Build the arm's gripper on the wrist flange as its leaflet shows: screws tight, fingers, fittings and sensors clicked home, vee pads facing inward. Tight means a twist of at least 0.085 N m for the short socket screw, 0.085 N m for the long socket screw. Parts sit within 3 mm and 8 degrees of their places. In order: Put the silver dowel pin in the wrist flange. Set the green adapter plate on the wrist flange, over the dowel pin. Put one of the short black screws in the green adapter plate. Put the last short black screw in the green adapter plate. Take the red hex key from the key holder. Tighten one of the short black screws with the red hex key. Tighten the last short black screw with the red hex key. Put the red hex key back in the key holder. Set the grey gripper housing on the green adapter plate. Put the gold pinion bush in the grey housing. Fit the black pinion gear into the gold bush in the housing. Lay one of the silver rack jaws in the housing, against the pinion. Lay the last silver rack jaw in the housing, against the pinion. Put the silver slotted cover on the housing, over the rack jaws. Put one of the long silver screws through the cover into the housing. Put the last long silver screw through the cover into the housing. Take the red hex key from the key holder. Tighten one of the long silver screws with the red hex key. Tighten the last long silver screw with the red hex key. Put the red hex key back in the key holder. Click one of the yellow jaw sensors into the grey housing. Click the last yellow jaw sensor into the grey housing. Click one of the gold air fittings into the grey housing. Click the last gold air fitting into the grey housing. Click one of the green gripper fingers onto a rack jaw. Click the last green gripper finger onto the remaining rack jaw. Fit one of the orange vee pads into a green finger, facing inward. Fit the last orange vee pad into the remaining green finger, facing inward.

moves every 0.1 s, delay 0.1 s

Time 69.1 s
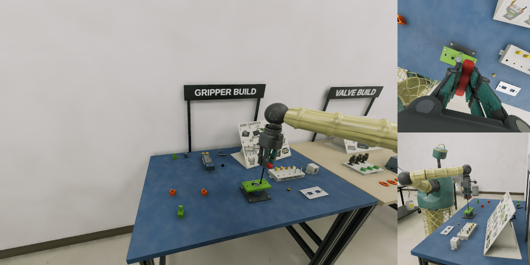C523 R577592379500600500596500529019e662543295

R500504500
R499503501
R500503500500506500500
R500501499500515500500
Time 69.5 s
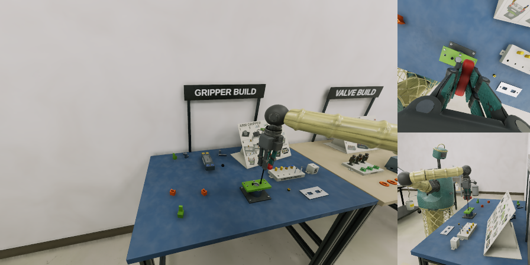C523 R577593379500600500596500528019e662544294

R499500499500530499500
R499500500500543499500e498495500
R499500500499549499500
R499500500500551499500
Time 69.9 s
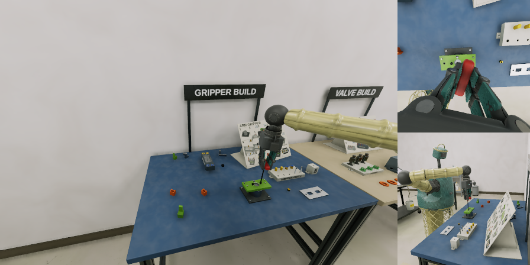C523 R577594379499600500594500467019e661542294

R499500500500550499500e498493499
R499500500500551499500
R500500500500551499500
R500500500500551499500e497492498
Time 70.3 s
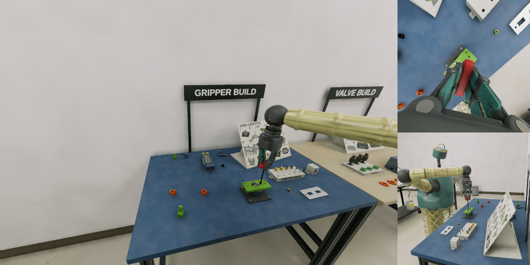C523 R577594379499600500544501410019e660538292

R499500501499551499500
R499500501499551499500e495490500
R499501500500551498500
R500500499500551499500e497490497
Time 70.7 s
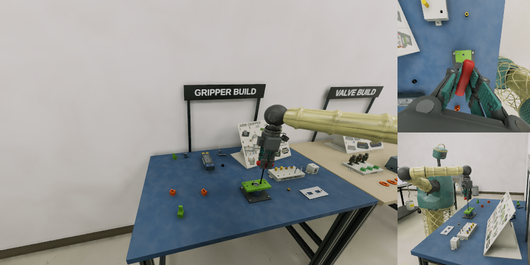C523 R577594379500600500468500405019e659533292

R500500500500551499500
R500500500499551499500e495489498
R499500500499550499500
R500500500499550499500e495488498
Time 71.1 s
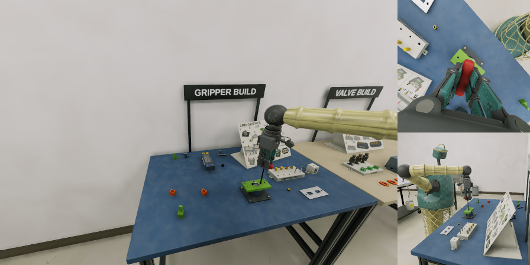C523 R577593380500600500415500448019e658530291

R499500500500551499500
R499500500500551499500e494487498
R499500500499551499500
R500500500500551500500e493486496
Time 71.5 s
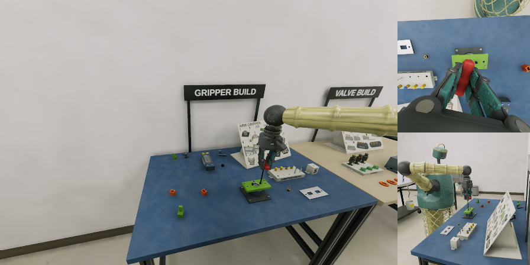C523 R577594380500600500405501532019e654523289

R500500499500551500500
R499500500500552500500e492485496
R499500500500553500500
R499500500500553500500e488481496
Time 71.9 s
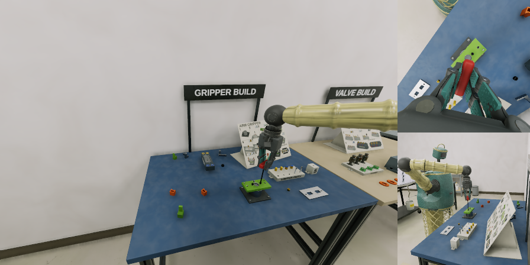C523 R577594380500600500448500585019e651517288

R499500500500552500500e488482496
R499500500500548500500e488483496
R499500500500539500500
R499500500501524500500e494491497
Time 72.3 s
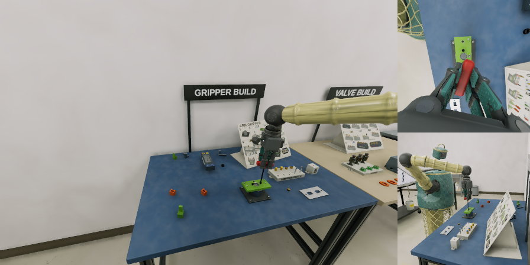C523 R577594380500600499527501596019e645507285

R498500500501509500500
hold
hold
R499497501500496501500
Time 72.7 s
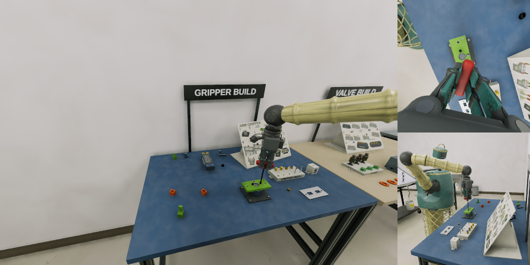C523 R577594379500600500535500594019e644506285

R499495501500490501500
R499495500501482501500
R500497499501473501500e511514500
R500498500500461500500
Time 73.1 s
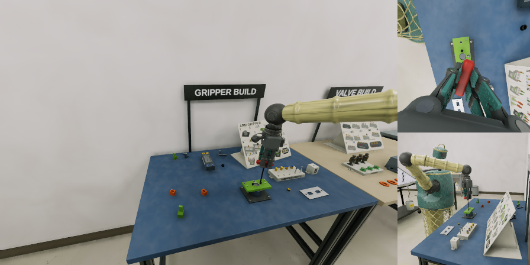C523 R577592380500600500508500600019e647509285

R500500501500451500500e513521506
R499500501500447500500
R500500499500448500500e511519506
R499499499500449501500
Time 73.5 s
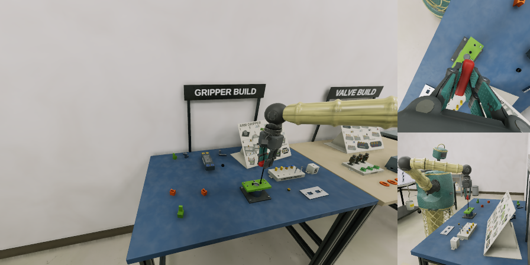C523 R577592380500600500444500583019e650515287

R499500500500449501500e509517504
R499500500500448500500e507517506
R499500500500448500500
R499500500500449500500e506514505
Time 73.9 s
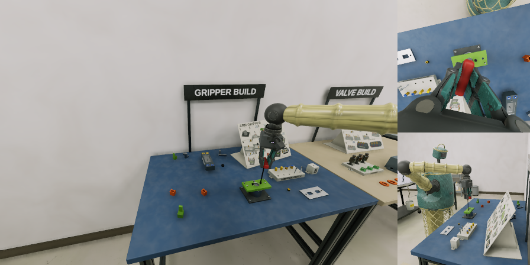C523 R577592380500600500400500508019e655524289

R499500499500449500500
R499500499500449500500e505513503
R499499499500448501500
R498499500500448501500e504512504
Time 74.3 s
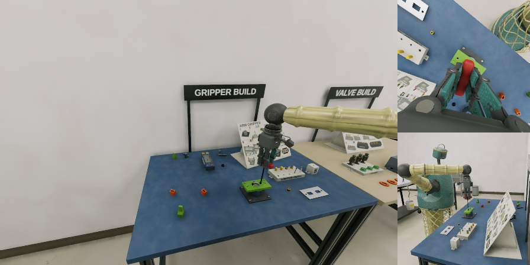C523 R577592379500600500424500435019e657530291

R499500500500449500500
R499500500500448500500e504511504
R500499499500449501500
R500500498500448501500
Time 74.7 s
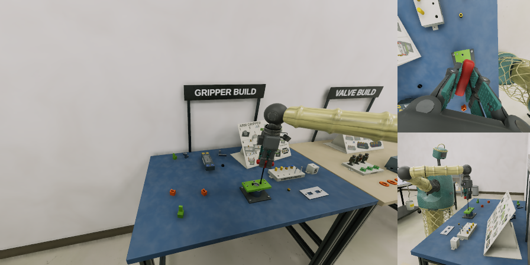C523 R577592379500600500493500400019e659535292

R499500499500448500500e504511502
R499499500500448500500
R500500500500448500500
R501499499500449501500e504510501
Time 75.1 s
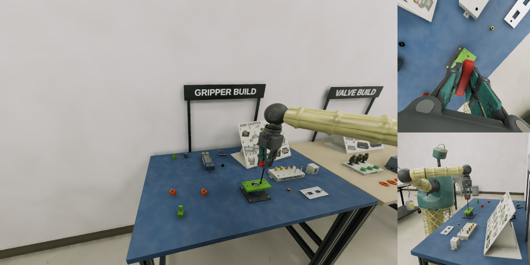C523 R577592379500600500559500419019e660538293

R500500499500449501500
R499500500500450501500
R499500500500451500500e502509503
R500499500500456500500
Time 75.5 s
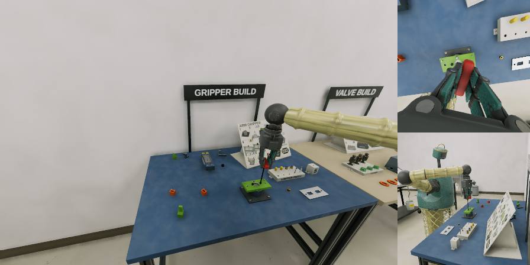C523 R577592379500600500599500484019e661542294

R501500500500463501500
R500500499500478500500
R499499499500492500500
hold
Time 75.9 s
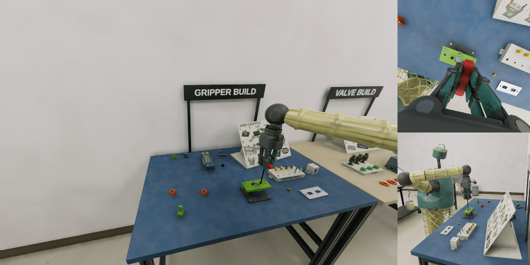C523 R577592379500600500596500529019e662544294

hold
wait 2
R499501500
R499503500
R500504500
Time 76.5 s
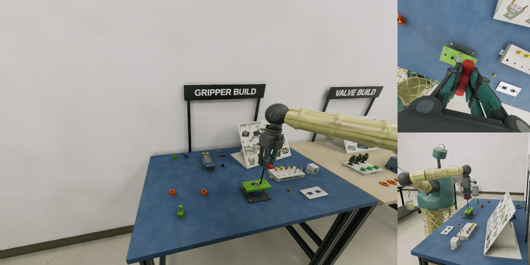C523 R577592379500600500596500529019e662544295

R500503500500501500500
R500502500500508500500
R499500500500517499500
R499500500500532499500e499497500
